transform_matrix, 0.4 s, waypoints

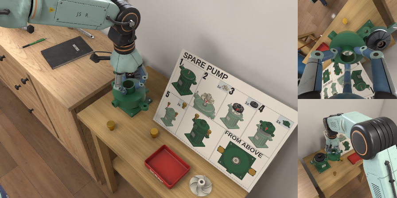R 534 39 1005, 0 0 -100, 88 47 0, 36, tips 0 -26 146, 23 13 146, -22 13 146. Camera 274 -510 1625, 34 56 -75, 84 -54 -2
matrix: -0.470 0.882 -0.002 0.534 0.882 0.470 0.003 0.039 0.004 0.000 -1.000 1.005; gripper: 0.036; thumb: 0.000 -0.026 0.146; index: 0.023 0.013 0.146; middle: -0.022 0.013 0.146

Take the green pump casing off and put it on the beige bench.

matrix: -0.470 0.883 -0.007 0.518 0.883 0.470 -0.001 0.015 0.002 -0.007 -1.000 0.893; gripper: 0.021; thumb: 0.000 -0.007 0.137; index: -0.001 0.000 0.133; middle: 0.002 -0.002 0.132
